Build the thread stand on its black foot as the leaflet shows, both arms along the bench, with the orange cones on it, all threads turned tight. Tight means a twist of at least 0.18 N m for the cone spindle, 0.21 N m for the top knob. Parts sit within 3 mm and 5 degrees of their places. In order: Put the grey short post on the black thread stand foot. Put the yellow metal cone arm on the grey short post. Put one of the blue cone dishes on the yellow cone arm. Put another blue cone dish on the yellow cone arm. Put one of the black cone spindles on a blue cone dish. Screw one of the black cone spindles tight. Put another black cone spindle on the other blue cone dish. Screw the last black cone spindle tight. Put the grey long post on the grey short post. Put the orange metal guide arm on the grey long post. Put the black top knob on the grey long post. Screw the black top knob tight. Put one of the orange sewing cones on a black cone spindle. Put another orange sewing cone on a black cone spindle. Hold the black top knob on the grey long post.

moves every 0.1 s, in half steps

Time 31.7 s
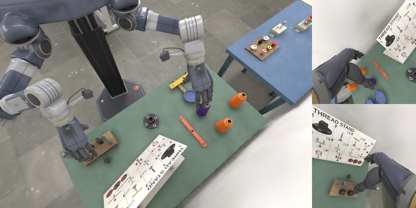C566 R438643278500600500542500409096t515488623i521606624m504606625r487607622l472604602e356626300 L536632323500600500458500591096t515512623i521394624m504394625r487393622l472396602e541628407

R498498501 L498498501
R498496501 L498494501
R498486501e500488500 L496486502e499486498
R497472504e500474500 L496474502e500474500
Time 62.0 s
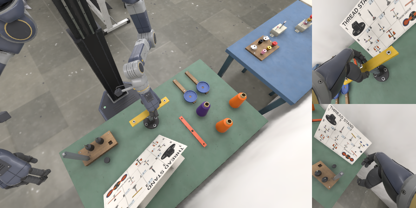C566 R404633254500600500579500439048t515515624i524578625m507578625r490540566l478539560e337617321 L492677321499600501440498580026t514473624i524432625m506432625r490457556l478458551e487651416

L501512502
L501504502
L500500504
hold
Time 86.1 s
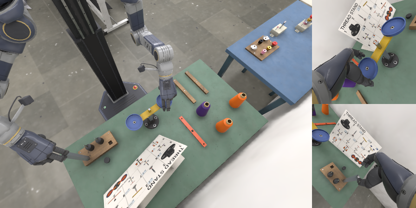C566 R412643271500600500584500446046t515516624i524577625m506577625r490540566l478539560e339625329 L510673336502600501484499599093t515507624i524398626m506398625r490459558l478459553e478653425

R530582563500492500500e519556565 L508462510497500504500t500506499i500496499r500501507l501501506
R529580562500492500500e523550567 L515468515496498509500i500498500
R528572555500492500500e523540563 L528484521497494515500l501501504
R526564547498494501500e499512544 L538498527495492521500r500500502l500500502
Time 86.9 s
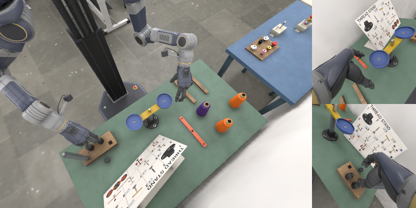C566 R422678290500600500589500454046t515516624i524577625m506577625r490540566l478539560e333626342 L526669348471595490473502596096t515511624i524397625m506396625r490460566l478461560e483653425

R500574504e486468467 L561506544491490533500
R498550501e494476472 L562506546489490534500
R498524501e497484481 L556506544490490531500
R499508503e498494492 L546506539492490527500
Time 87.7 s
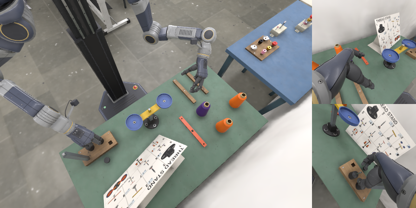C566 R422688290500600500589500454046t515516624i524577625m506577625r490540566l478539560e331620336 L542670360444579477462500593096t515511624i524397625m506396625r490460566l478461560e495650426

R498498501
hold
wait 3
L498502501
hold
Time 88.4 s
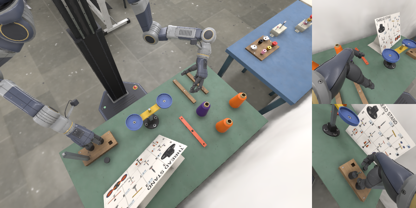C566 R422688290500600500589500454046t515516624i524577625m506577625r490540566l478539560e331620336 L542671360444579476462500592096t515511624i524397625m506396625r490460566l478461560e495650426

hold
L498498501
R498504501e501496493
R498512501e499492487
R501524502e501490481
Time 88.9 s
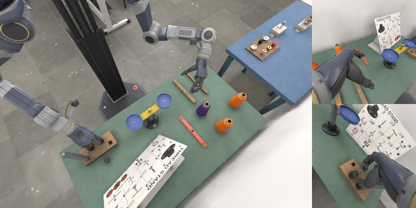C566 R422690290500600500589500454046t515516624i524577625m506577625r490540566l478539560e331619335 L542671359444579477462500592096t515511624i524397625m506396625r490460566l478461560e495650426

R501534502e504488475
R499538503e505492477
R499540503e508504486
R498538501
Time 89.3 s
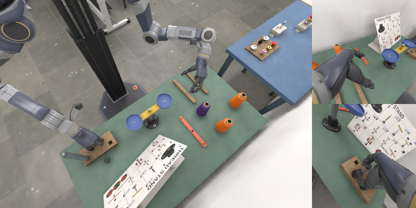C566 R422699290500600500589500454046t515516624i524577625m506577625r490540566l478539560e332618330 L542671359444579477462500592096t515511624i524397625m506396625r490460566l478461560e495650426

R499534503t500504500i500496500m500496500
R499526503t500512500i500488500m500488500
R498516501i500488500m500488500
R501506502t500510500i500494500m500493500
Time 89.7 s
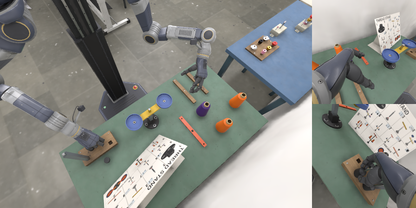C566 R422704290500600500589500454026t515526624i524567626m507567626r490540566l478539560e334620330 L542671359444579477462500592096t515511624i524397625m506396625r490460566l478461560e495650426

Rt500498500m500499500
Rt501513496i499493498m500494497r500500498l501500499
Rt503527490i498486495m499487494r500500497l501500497
R498500501t504537484i498481493m499482492r500500497
Rr500500497l501500497
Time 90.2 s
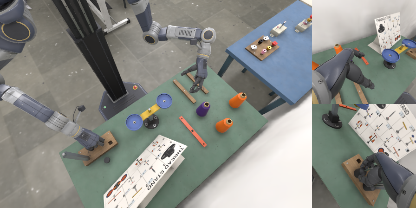C566 R422704290500600500589500454023t515527624i524566625m506566624r490540564l479539558e334621330 L542671359444579477462500592096t515511624i524397625m506396625r490460566l478461560e495650426

Rt504536484i497480493r500500497
Rm499482492r500500497l501500498
Rt505534486i496481494m499482493r500500497l500500498
Rt504531487i497482494m499483493l500500498
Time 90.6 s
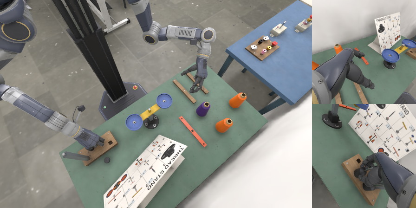C566 R422704290500600500589500454023t515528624i524566625m506566625r490540560l479539555e334620330 L542671359444579477462500592096t515511624i524397625m506396625r490460566l478461560e495650426

Rt504529489i497483495m499485494r500501497l500500498
Rt504528490i498484495l500501498
R498502501t503526491i498485495m500487495r500501498
Rt503524491i498486495m500488495r500501498l500501499
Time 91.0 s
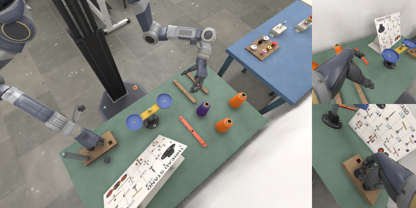C566 R422704290500600500589500454023t515528624i524565626m506565625r490541557l479540552e334620330 L542671359444579477462500592096t515511624i524397625m506396625r490460566l478461560e495650426

Rt503524492i498487496m500489496l500501499
Rt503523493r499501499
Rt503524492r499502499l500501499
hold
R498494501
R498480501t503526491i498486495m500488495
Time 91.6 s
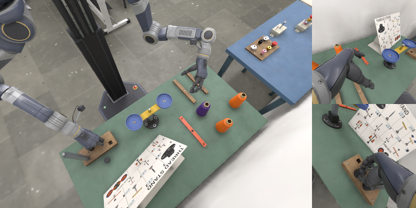C566 R422703290500600500589500454023t515527624i524565625m506565625r490543556l478542551e334620330 L542671359444579477462500592096t515511624i524397625m506396625r490460566l478461560e495650426

R501464502t503527490i498485495m500487495
R507450505500496500500
R518442508500488500500
R532436512502478499500
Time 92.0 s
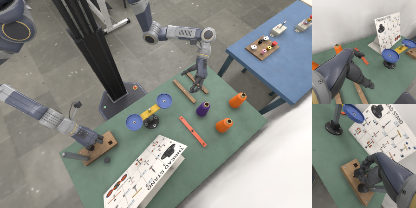C566 R424692291500600500591500460023t515527624i525565625m507565625r490543556l478542551e332616328 L542671359444579476462500592096t515511624i524397625m506396625r490460566l478461560e495650426

R543428515501472497500
R553418517499468498500
R556412519499464498500
R557410521499464498500t503526491m499488495
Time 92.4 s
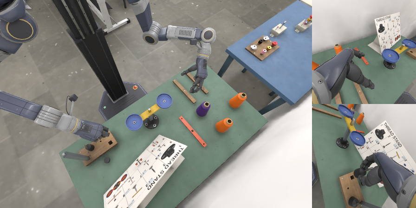C566 R436673294501600500599499484023t515527624i525565625m507565625r490543556l478542551e335603313 L542671359444579477462500592096t515511624i524397625m506396625r490460566l478461560e495650426

R555416522502464499500
R555426522502464499500
R557444521501464497500
R557468521501464497500
